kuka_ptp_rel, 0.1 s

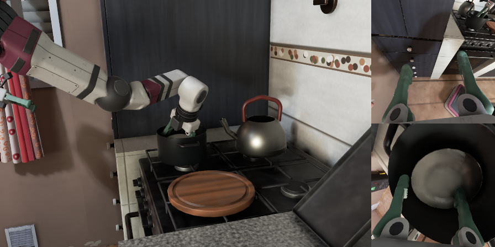R joints 40 31 51 55 -87 6, 548 -336 945, 19 44 -88, -18 -86 -47, 100. L joints 9 43 66 -71 65 -64, 486 310 1025, 55 -72 -43, -61 -70 37, 100. Torso joints 886. Camera -336 -927 1326, 81 51 -28, 52 -85 -4

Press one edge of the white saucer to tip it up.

R: PTP_REL {A1 -0.14, A2 -0.23, A3 0.66, A4 -1.13, A5 -0.32, A6 0.55}
R: GRIP(100.0)
